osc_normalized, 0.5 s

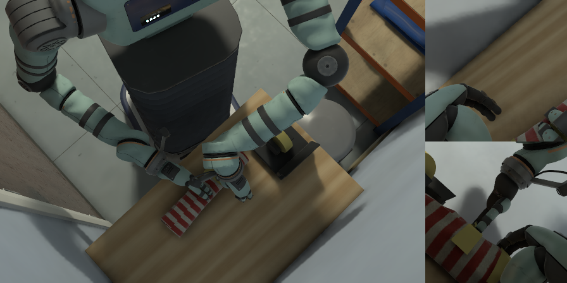R 384 -112 34, 61 36 -71, 66 27 70, 48, tips 13 12 105, 17 73 105, 3 73 105. L 420 -47 54, -20 -15 -97, -88 -40 24, 53, tips 12 -3 104, 18 -68 105, 4 -69 105. Base. Camera 533 -165 1335, -18 10 -98, 48 88 0

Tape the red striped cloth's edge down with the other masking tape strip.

[-0.002, 0.000, 0.001, 0.000, 0.000, 0.000, 0.18, 0.000, 0.000, 0.000, 0.000, 0.000, 0.000, 0.000, 0.000, 0.000, 0.009, 0.008, -0.027, 0.051, -0.109, -0.002, 0.03, 0.007, -0.041, 0.000, 0.000, 0.000, 0.000, 0.000, 0.000, 0.000, 0.000, 0.000, 0.000]
